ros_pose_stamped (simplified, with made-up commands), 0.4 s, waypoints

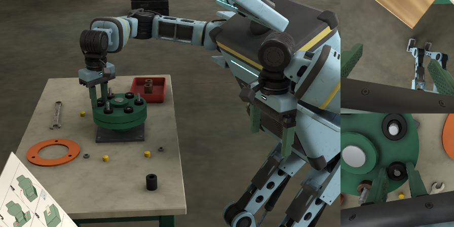R 559 -270 113, 0 -1 -100, 95 30 -1, 30. L 361 393 250, 0 0 -100, 0 -100 0, 110. Base. Camera 993 1224 817, -38 -82 -44, -90 43 -2
right_pose: {position: {x: 0.5590, y: -0.2705, z: 0.1128}, orientation: {x: 0.593, y: 0.805, z: -0.005, w: 0.002}}
right_gripper: {position: 0.0302}
left_pose: {position: {x: 0.3613, y: 0.3931, z: 0.2498}, orientation: {x: -1.000, y: 0.000, z: -0.002, w: 0.000}}
left_gripper: {position: 0.1100}
base: {forward: 0.0000, left: 0.0000, turn_left: 0.000}

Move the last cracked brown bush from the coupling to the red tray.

right_pose: {position: {x: 0.5587, y: -0.2697, z: 0.1170}, orientation: {x: 0.593, y: 0.806, z: -0.005, w: 0.002}}
right_gripper: {position: 0.0398}
left_pose: {position: {x: 0.3612, y: 0.3930, z: 0.2497}, orientation: {x: -1.000, y: 0.000, z: -0.002, w: 0.000}}
